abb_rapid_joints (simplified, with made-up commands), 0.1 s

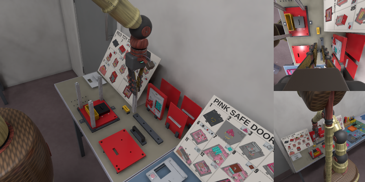R joints 5 11 35 85 0 49 -96, 607 -53 994, 0 0 -100, 100 0 0, 15. Torso joints 233. Base. Camera 207 -564 1514, 48 60 -63, 81 -58 7
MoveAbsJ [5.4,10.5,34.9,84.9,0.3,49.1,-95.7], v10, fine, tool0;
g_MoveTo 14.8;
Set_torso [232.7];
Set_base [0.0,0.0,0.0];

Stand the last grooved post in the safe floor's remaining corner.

MoveAbsJ [3.5,4.3,36.4,91.3,0.3,47.7,-93.8], v300, fine, tool0;
g_MoveTo 0.0;
Set_base [0.1,-0.1,0.0];
